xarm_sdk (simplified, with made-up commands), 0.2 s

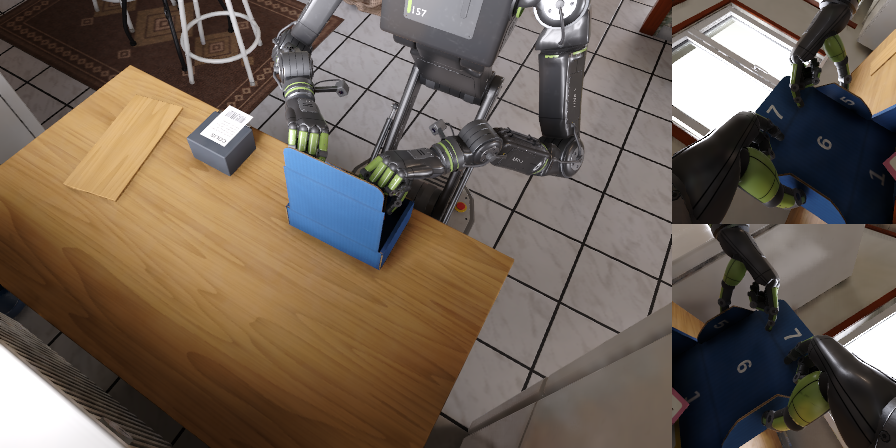R 526 -72 202, 69 26 -68, 39 66 64, 49, tips 16 2 124, 15 90 125, 6 43 74, -10 40 66, -21 39 59. L 527 68 203, 69 -26 -68, -38 66 -64, 52, tips 14 0 124, 15 -90 126, 6 -43 74, -10 -40 66, -21 -39 59. Base. Camera 987 250 918, -45 -26 -85, -50 87 0
right.set_servo_cartesian([526.4, -71.7, 202.1, 136.7, 20.9, 131.3])
right.set_gripper_position(437)
right.move_thumb(15.5, 2.3, 124.1)
right.move_index(15.3, 90.0, 125.0)
right.move_middle(6.2, 43.4, 74.2)
right.move_ring(-10.0, 40.1, 66.1)
right.move_little(-21.1, 38.7, 59.4)
left.set_servo_cartesian([527.0, 67.9, 203.3, -136.4, 21.0, -131.2])
left.set_gripper_position(457)
left.move_thumb(14.0, 0.0, 124.0)
left.move_index(15.2, -89.9, 125.7)
left.move_middle(6.5, -43.5, 74.4)
left.move_ring(-9.6, -40.1, 65.6)
left.move_little(-21.5, -39.3, 59.5)
base.move(0.0, 0.0, 0.0)

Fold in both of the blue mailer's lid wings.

right.set_servo_cartesian([526.8, -71.2, 201.5, 136.8, 20.8, 131.4])
right.set_gripper_position(412)
right.move_thumb(18.4, 4.9, 124.4)
right.move_index(15.0, 90.4, 125.5)
right.move_middle(6.2, 43.1, 73.7)
right.move_ring(-10.0, 40.1, 65.6)
right.move_little(-20.9, 38.6, 59.4)
left.set_servo_cartesian([528.0, 67.8, 202.6, -136.5, 20.9, -131.2])
left.set_gripper_position(439)
left.move_thumb(17.8, -2.3, 125.0)
left.move_index(15.2, -90.3, 125.6)
left.move_middle(6.5, -43.5, 74.6)
left.move_ring(-9.7, -40.3, 65.7)
left.move_little(-21.2, -39.4, 59.8)
base.move(0.0, -0.1, 0.0)
